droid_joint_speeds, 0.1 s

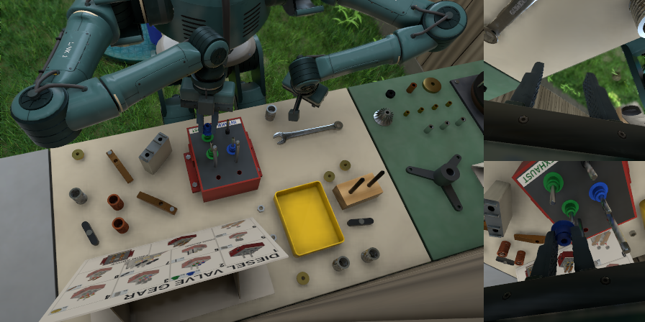R joints 98 26 -89 137 -93 99 -50, 296 -81 179, 24 -10 -96, 34 94 -2, 19. L joints 93 47 -116 141 -90 92 44, 207 224 73, -26 33 -91, -77 -64 -1, 52. Torso joints 394. Base. Camera 711 -156 881, -40 16 -90, 28 96 5

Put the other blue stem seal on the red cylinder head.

[0.01, -0.72, -0.09, -0.35, 0.01, -0.04, 0.42, 0.92, 0.01, 0.00, 0.01, 0.00, 0.02, 0.01, 0.00, 0.53, -0.006, 0.000, 0.000, 0.00]
